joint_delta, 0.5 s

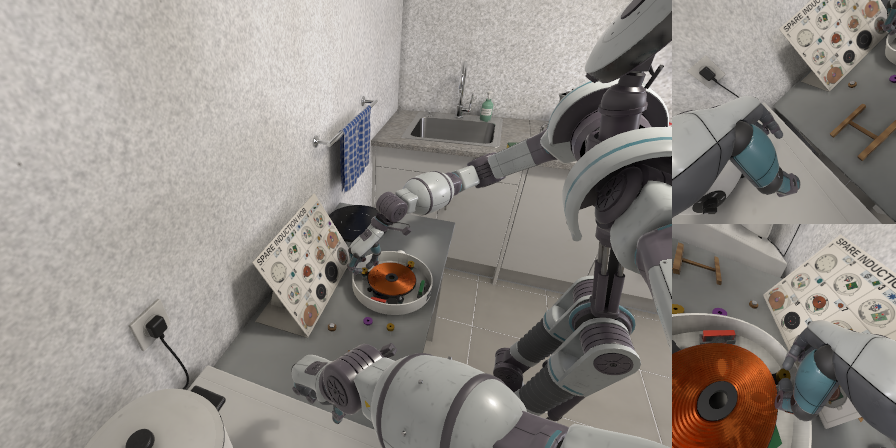R joints 47 42 -60 107 44 -54 10, 606 -65 830, 1 0 -100, 70 72 1, 7, tips 22 38 133, 27 75 136, 9 54 81. L joints 28 93 -44 115 71 -27 14, 521 501 955, 1 0 -100, -95 31 -1, 50, tips 21 -10 153, 21 -106 155, 8 -54 93. Torso joints 550. Base. Camera 301 879 1702, 33 -76 -56, -93 -37 -4

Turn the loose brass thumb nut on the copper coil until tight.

R464482528529369439672493t505522489i503479487m500500499 L500500500500500500500499t500500500i500500500m500500499 B500500500
